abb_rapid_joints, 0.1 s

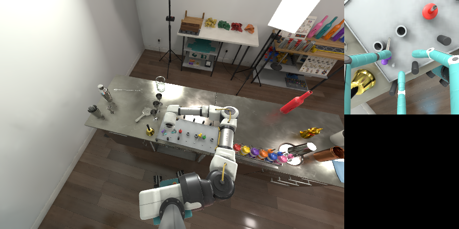R joints 81 36 -100 104 -108 73 69, 477 -64 90, 13 3 -99, -99 -3 -14, 45, tips 0 -29 199, 25 15 200, -25 14 200. Torso joints 540. Base. Camera 41 -20 1148, 49 -8 -87, -17 -98 0
MoveAbsJ [81.1,36.0,-99.9,103.5,-107.8,72.8,69.1], vmax, fine, tool0;
g_MoveTo 45.5;
Set_thumb [0.0,-29.3,199.4];
Set_index [25.3,14.8,199.5];
Set_middle [-25.0,14.4,199.8];
Set_torso [539.7];
Set_base [0.0,0.0,0.0];

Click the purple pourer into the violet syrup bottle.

MoveAbsJ [80.0,29.8,-99.9,97.7,-108.5,71.9,71.5], vmax, fine, tool0;
g_MoveTo 45.2;
Set_thumb [0.0,-28.5,199.6];
Set_middle [-25.0,14.5,199.7];
Set_torso [541.0];
